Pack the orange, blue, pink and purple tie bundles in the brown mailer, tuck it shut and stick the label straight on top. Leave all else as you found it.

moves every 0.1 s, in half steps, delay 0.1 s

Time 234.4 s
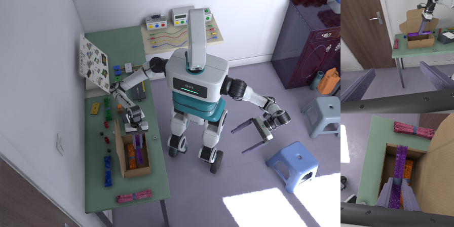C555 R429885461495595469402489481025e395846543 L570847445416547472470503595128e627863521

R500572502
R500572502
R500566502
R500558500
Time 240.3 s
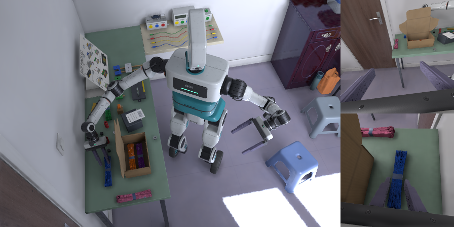C555 R377906443524586455403518483041e394842541 L570847445416547472470503595128e627863521

R512542478498502502500
R509538479
R506522489
R503506496
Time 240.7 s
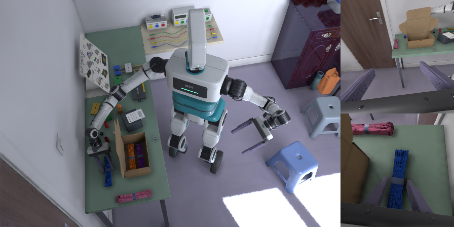C555 R379915438523586454403517483054e397845536 L570847445416547472470503595128e627863521

hold
hold
R498500500500500500466
hold
R500500500
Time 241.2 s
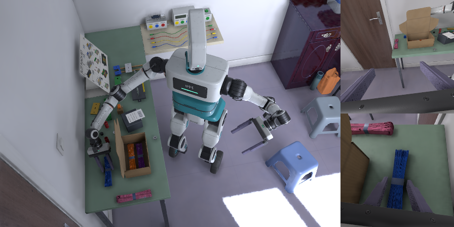C555 R379915438523586454403517483054e397846535 L570847445416547472470503595128e627863521

hold
hold
hold
hold
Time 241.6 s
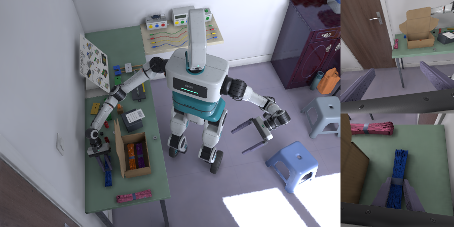C555 R379915438523586454403517483033e397846535 L570847445416547472470503595128e627863521

hold
R500488500
R502466500
R502432498
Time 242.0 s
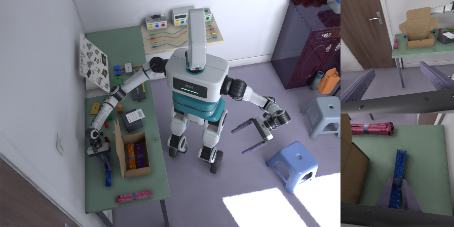C555 R379914438523586454403517483025e397845536 L570847445416547472470503595128e627863521

R504404499
R510388500e477460515
R518382501e478456511
R522380502e481456503
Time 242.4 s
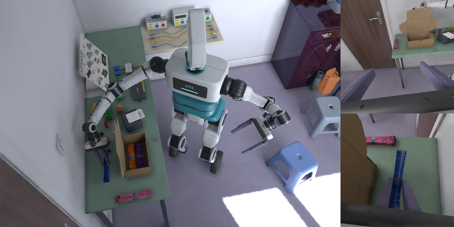C555 R381892438522586454403516483025e392837540 L570847445416547472470503595128e627863521

R522380502
R522382502
R522382502
R524382500
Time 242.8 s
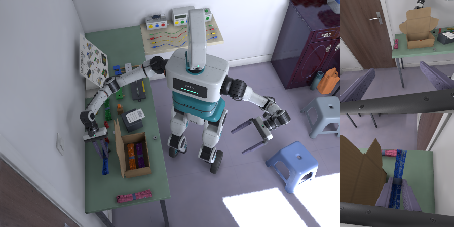C555 R385868439523586454403517483025e390830539 L570847445416547472470503595128e627863521

R526382500
R528382501
R533382499
R545390499e505448468
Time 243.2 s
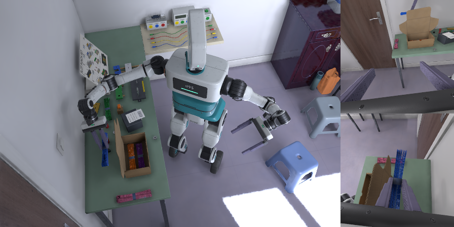C555 R391842439523586454403517483025e389821534 L570847445416547472470503595128e627863521

R562402502
R583440503
R599494502
R607522501
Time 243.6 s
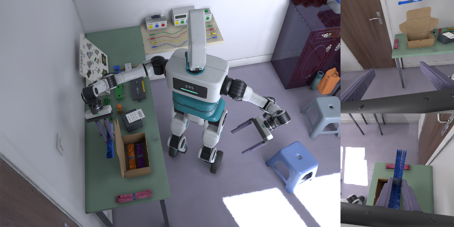C555 R404822439522586454403516483025e391812528 L570847445416547472470503595128e627863521

R609514502
R597500502
R571492501
R540492502
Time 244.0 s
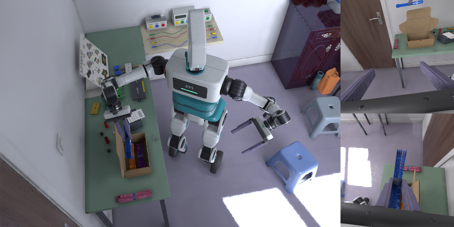C555 R427824440522586454403516483025e392815525 L570847445416547472470503595128e627863521

hold
R502498500
hold
hold
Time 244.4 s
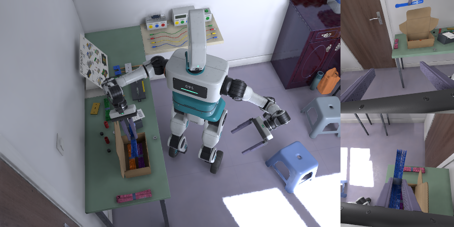C555 R432823440523586454403517483025e393815523 L570847445416547472470503595128e627863521

B499500503
B496500514
B491500528
R504500501 B486500542
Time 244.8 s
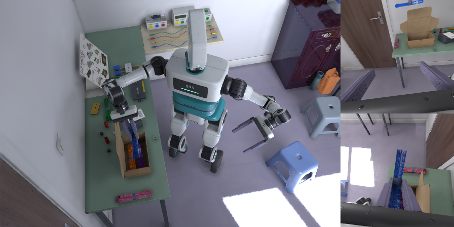C555 R437823438525586455404517479025e395815519 L574847448418548469466503594128e629863527

R504498501 L504500503 B483499554
R502498498 B480499563
R500500498 B478498568
B477498571
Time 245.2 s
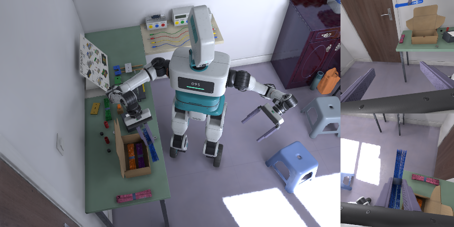C555 R462823432533586461409517462025e405815503 L594847468425547454450503586128e633863555

R500500502500500500500 B477498571
L500500500 B479499567
B481499560
B484499551
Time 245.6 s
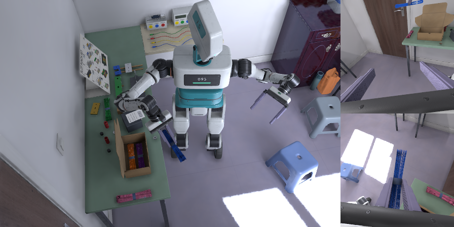C555 R486823431539586468418517445025e416815492 L610847491435547441434503575128e632863580

B488500539
B493500525
R498500498 L498500498 B497500511
R494500499 L497500495 B503500502
